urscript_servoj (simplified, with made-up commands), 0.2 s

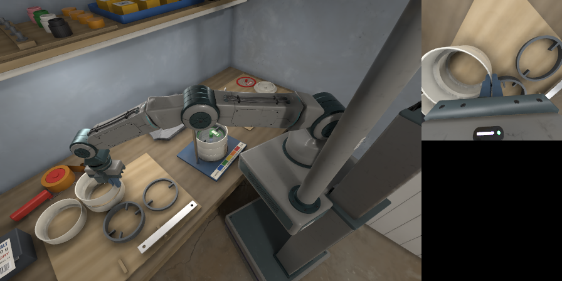R joints -69 73 -3 39 4 69 97, 322 662 100, -1 -1 -100, -51 -86 1, 2. Torso joints 595. Base. Camera -195 511 736, 62 -30 -73, -47 -88 -3
servoj([-1.2100, 1.2740, -0.0586, 0.6816, 0.0675, 1.1961, 1.6974])
rq_move(249)
set_torso([0.595])
set_base([0.000, 0.000, 0.0000])

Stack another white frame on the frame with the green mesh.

servoj([-1.2021, 1.1100, -0.0591, 0.9438, 0.0669, 1.0974, 1.6749])
rq_move(255)
